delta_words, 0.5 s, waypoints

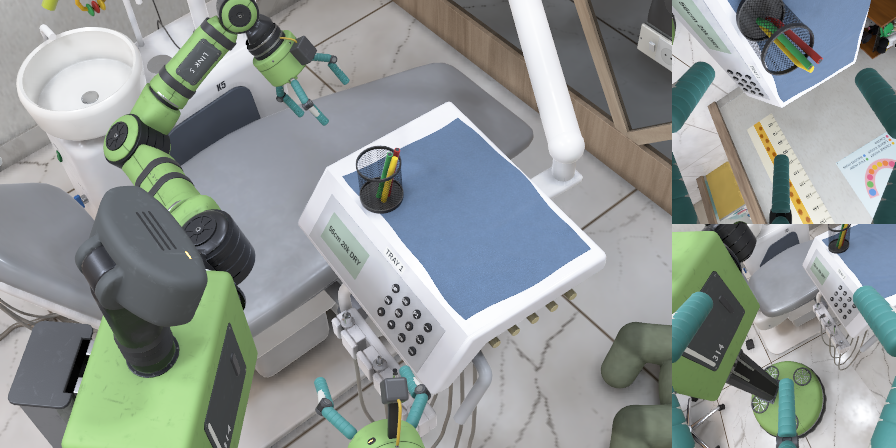R -76 1025 522, -27 37 89, 88 -28 38, 102. L -145 1220 1174, 53 82 -22, 69 -27 67, 102. Camera 2446, -8 80 60, 99 10 0

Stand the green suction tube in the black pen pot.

R right 1 L left 1 away 1 tipleft 1
